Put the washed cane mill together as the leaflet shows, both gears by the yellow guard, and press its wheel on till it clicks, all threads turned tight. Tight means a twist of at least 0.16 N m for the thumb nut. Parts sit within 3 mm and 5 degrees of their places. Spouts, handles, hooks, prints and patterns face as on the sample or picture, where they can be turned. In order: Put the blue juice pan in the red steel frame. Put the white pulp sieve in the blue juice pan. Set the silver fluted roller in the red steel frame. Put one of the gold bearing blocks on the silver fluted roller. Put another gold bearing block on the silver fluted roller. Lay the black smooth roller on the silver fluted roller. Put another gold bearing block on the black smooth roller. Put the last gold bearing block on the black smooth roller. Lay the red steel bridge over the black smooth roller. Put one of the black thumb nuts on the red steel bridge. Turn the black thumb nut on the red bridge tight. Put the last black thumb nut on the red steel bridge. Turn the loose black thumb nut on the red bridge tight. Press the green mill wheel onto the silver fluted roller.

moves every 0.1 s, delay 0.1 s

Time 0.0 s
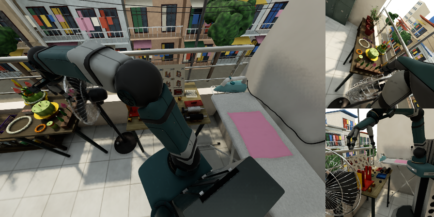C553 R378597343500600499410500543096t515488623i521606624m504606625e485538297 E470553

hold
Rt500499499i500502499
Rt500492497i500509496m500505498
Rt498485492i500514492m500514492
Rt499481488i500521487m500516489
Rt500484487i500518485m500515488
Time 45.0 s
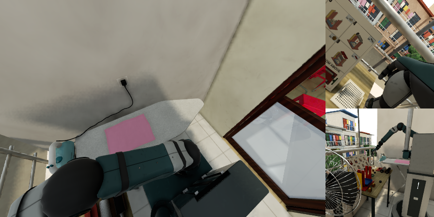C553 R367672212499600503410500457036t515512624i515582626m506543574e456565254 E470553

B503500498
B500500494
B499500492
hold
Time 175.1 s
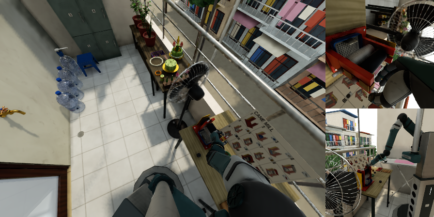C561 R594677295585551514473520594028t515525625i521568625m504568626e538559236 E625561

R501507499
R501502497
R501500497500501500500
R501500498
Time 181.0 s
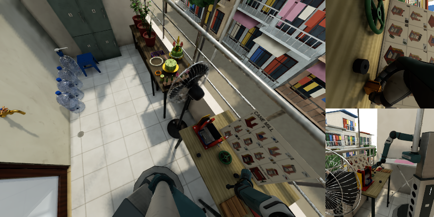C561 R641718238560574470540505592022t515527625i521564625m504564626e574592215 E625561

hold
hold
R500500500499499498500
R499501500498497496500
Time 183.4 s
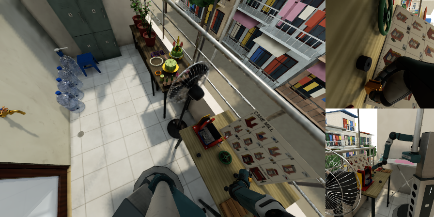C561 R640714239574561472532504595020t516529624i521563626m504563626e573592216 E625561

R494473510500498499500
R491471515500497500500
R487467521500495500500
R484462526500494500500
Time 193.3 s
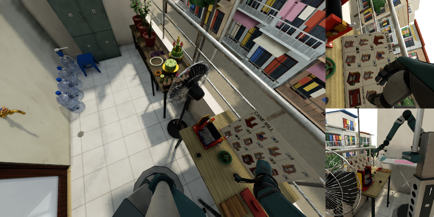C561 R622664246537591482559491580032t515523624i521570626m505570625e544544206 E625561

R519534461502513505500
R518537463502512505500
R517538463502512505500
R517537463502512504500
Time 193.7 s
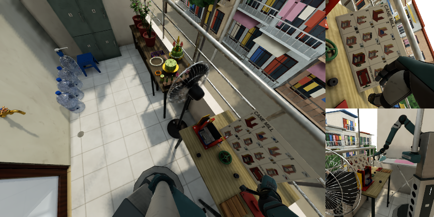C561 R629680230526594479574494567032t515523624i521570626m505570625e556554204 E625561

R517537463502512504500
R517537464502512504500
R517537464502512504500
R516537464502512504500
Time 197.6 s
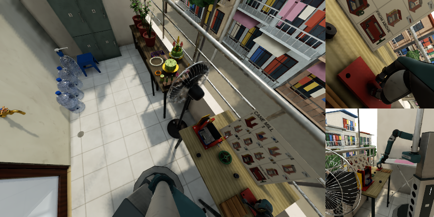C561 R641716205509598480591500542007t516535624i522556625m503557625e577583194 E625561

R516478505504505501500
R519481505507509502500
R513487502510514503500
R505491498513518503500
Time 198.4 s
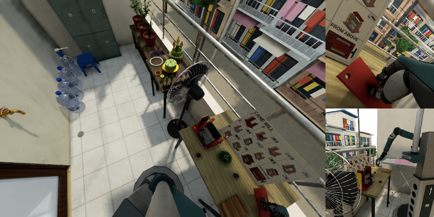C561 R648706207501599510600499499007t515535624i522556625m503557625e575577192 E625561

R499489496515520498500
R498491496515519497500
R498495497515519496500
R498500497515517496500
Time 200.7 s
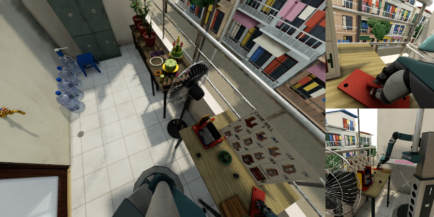C561 R648719205520589541590500457006t516534624i522556625m504555623e580591190 E625561

R500499505
hold
hold
R499500503500500500500t502523491i499485494m501498501
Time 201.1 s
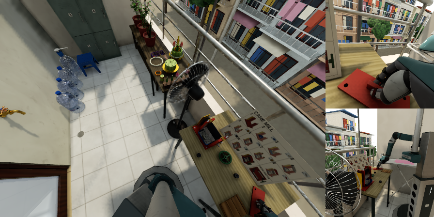C561 R648719206519589541590500457006t516534624i521556625m504555623e580591190 E625561

Rt501511496i499493497m500499500
Rt500499500i500501500m500501500
R500499504t500498500i500503500m499502500
Rt500496500i500504500m500504500
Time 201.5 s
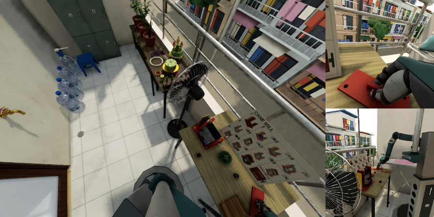C561 R648719206519589541590500457010t516532624i522558625m504556623e580591191 E625561

Rt500491500i500512500m500512501
R499500501500500500500t500492500m500512501
Rt500495500m500508501
Rt500499500m500503501
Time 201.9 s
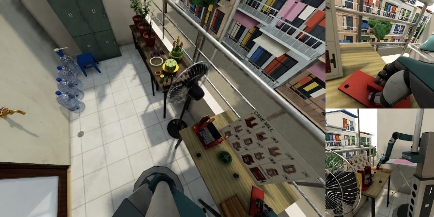C561 R648719206519589541590500457030t515524624i522569625m504569624e580591191 E625561

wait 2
R500497500
R500493500m501501501
R500487500
R500482500
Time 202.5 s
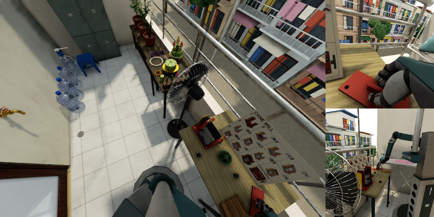C561 R648717206519589541590500457031t515524624i522570625m504570625e579588191 E625561

R500483500
R500487500
R500493500
hold
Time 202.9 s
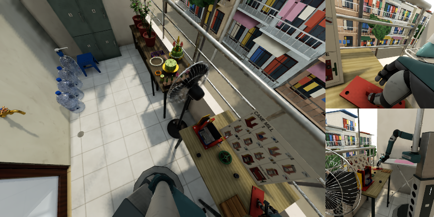C561 R648711206519589541590500457031t515524624i522570625m505570626e578583191 E625561

hold
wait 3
R500500498
hold
hold
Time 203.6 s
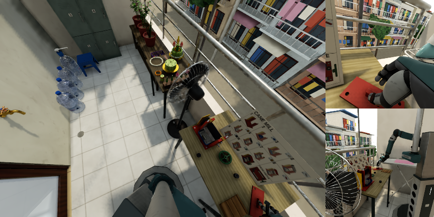C561 R648710206519589541590500457031t515524624i522570625m505570626e578583190 E625561

hold
R499496500501501499500t500499500i499501500m499501500
R498493500503503498500
R497497499504503498500
R497502499503503499500
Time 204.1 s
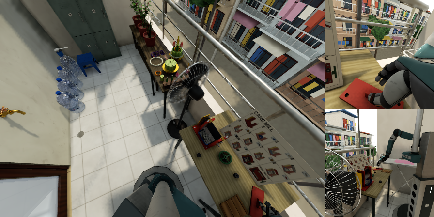C561 R647709206522588543589500455032t515523624i521570625m504571626e577582190 E625561

R499506500502502499500
R500508500
hold
R500501500
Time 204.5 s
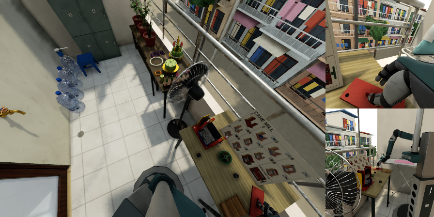C561 R647711206524586545588500453033t515523624i521570625m504571626e578585190 E625561

hold
hold
R500504500t500505500i500495500m500495500
R500509500
R500513500t500502500i500498500m500498500
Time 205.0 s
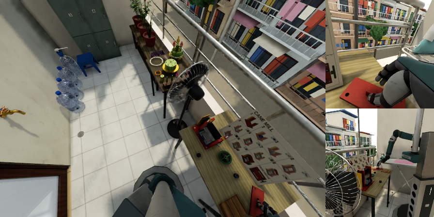C561 R647712206524586545588500453028t515525624i521568626m504568626e579586191 E625561

R500514500t500510498i500493498m501496498
R500513499t500503499i500497499m500498499
R499510499t501509498i500493499m500495499
R500505500t500496501i500503501m500501501
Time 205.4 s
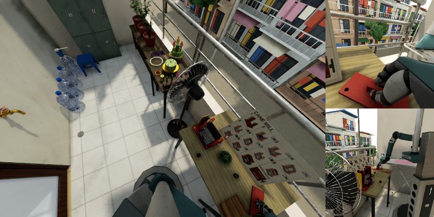C561 R647718206524586544588500453016t516532623i521562624m504564625e580591191 E625561

R500502500
hold
hold
Rt500504500i500496500m500496500
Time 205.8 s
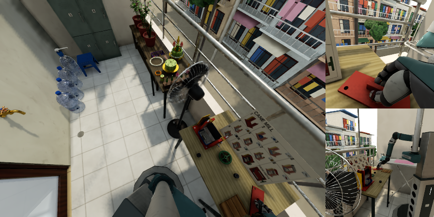C561 R647719206524586544588500453021t515529624i521565625m504564625e580592191 E625561

hold
Rt500504500i500495500m500496500
Rt500504500i500495500m500496500
Ri500495500m500496500
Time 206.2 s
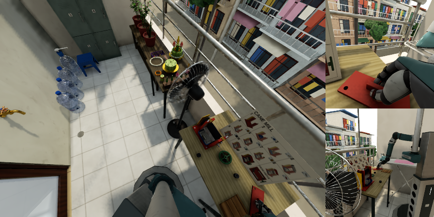C561 R647719206524586544588500453011t516533624i521560625m504559625e580592191 E625561

Rt499503500i500495500m500496500
Rt500504499i500497499m499500500
Rt501514495i500492496m500498498
Rt502523491i499487494m500495497
R500500500m500494497
Rt501516494i500489496m500496498
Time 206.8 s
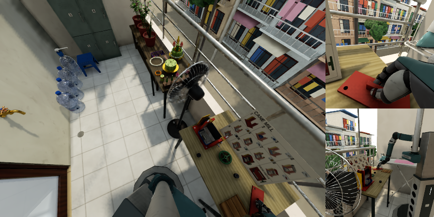C561 R647719206524586544588500453007t515536624i520557625m504558624e580592191 E625561

hold
hold
R500494500i499489496
R500488501
R499480503500499500500t502517494i499488495m501494498
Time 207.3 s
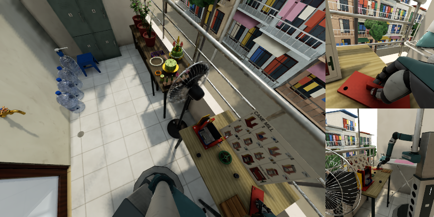C561 R647718206524586544588500453007t515536624i521557625m504559624e579590191 E625561

R496475506t504519492i499487494m501492497
R494470511500498500500t504522492i499485494
R491468516500496500500t504523490m500491496
R487465523499494500500
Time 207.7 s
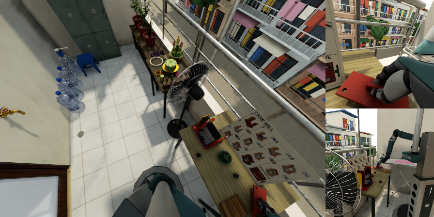C561 R645707209523586545589500455007t515536624i522557625m505558625e575579193 E625561

R484461528499493500500i498485493
R482459531500493500500
R482460532500493500500
R483460532499492500500
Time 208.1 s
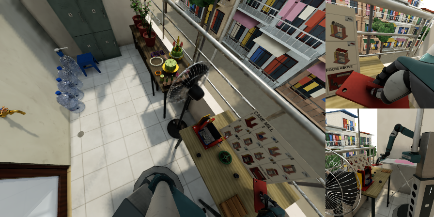C561 R638691221518587546593499464007t515536623i522557625m504558625e566564198 E625561

R483460532499492500500
R482459532500492500500
R482460532500492500500t505523491
R482463534500492500500
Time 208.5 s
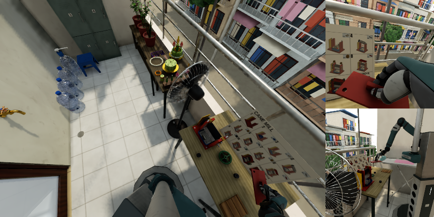C561 R630674234513587547597498475007t515536623i521557625m504558625e554551201 E625561

R480466537500491500500
R478471541499490499500
R477477543499489499500
R476484545499489500500
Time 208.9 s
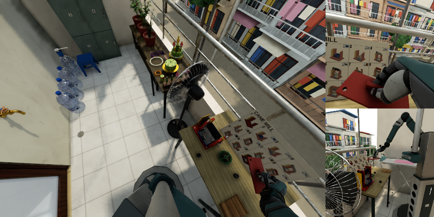C561 R622661250507588547599497489007t515536624i521557625m504558625e543544205 E625561

R475490546499489500500
R475494547500488499500
R474497548500488499500
R474499548500488500500
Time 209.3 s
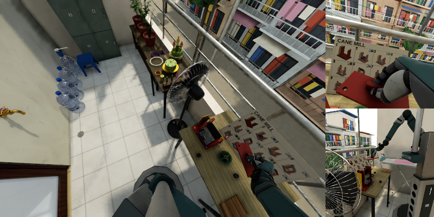C561 R611658270500589546600496507007t515536624i521557625m504558625e539543212 E625561

R474499548499489500500
R475498547500489499500
R474498547500489499500
R474498547500489499500
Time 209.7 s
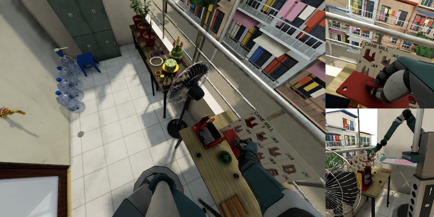C561 R600658290493589545597496523007t516536624i521557625m504558625e536546220 E625561

R475498546500490499500
R478500540500491500500
R482502533500493500500
R489506520500496500500
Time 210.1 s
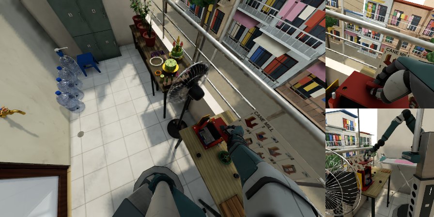C561 R590659308488590542593495537007t516536624i521557625m504558625e534549227 E625561

R495507507
R498505501
hold
hold
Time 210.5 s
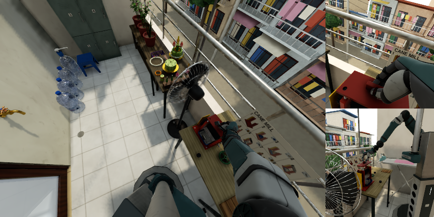C561 R588662312486590542592495539007t516536624i521557625m504558625e534551230 E625561

hold
hold
hold
R500497498
R499497498
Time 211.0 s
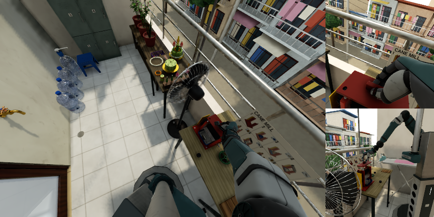C561 R588662312487590542592495539007t516536624i521557625m504558625e534551229 E625561

hold
hold
hold
R501502499
R501506498501502501500
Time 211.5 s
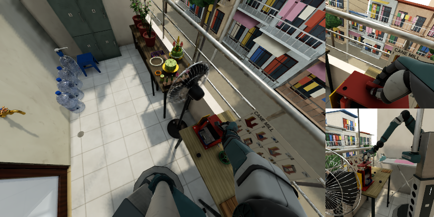C561 R588662312487590542592495539007t516536624i521557625m504558625e535551230 E625561

R501508498501502502500
R500508499501502502500
R500507499
R500506499
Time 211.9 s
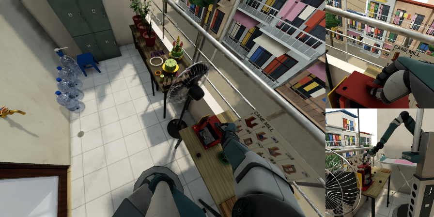C561 R588666311486589544593497536007t516536624i521557625m504558625e536554231 E625561

R500504499
R500502499
R500500499
hold
